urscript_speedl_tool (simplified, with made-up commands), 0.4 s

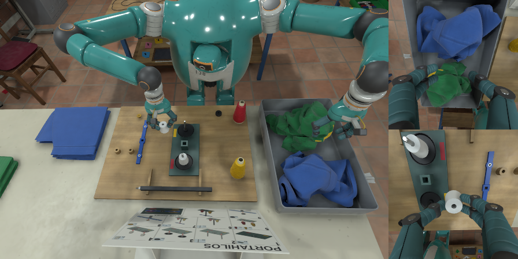R -162 663 478, 0 100 -2, -100 0 1, 24, tips 0 -21 145, 12 20 147, -12 20 146. L 391 585 364, 0 100 0, -100 0 3, 58, tips 0 38 145, 12 -37 147, -12 -37 147. Base. Camera 1622, -5 83 56, 100 6 0

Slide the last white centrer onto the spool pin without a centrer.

right: speedl(in_tool([-0.082, -0.169, -0.040, 0.00, 0.00, 0.00]), a=5)
right: rq_move(236)
right: set_thumb([0.000, 0.000, 0.000])
right: set_index([0.000, 0.000, 0.000])
right: set_middle([0.000, 0.000, 0.000])
left: speedl(in_tool([0.000, 0.000, 0.000, 0.00, 0.00, 0.00]), a=5)
left: rq_move(137)
left: set_thumb([0.000, 0.000, 0.000])
left: set_index([0.000, 0.000, 0.000])
left: set_middle([0.000, 0.000, 0.000])
set_base([0.000, 0.000, 0.000])
